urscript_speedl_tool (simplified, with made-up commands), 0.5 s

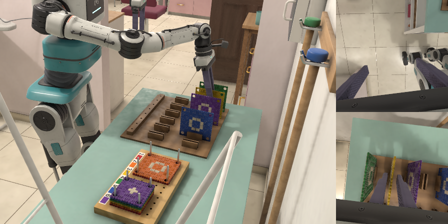R 213 657 1386, 24 97 -9, -34 0 -94, 24. L -118 553 1850, 0 100 0, -17 0 -99, 128. Base. Camera 775, 3 48 88, 100 -6 0

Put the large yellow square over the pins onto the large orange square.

right: speedl(in_tool([-0.001, 0.000, 0.001, 0.00, 0.00, 0.00]), a=5)
right: rq_move(254)
left: speedl(in_tool([0.000, 0.000, 0.000, 0.00, 0.00, 0.00]), a=5)
left: rq_move(0)
set_base([0.000, 0.000, 0.000])
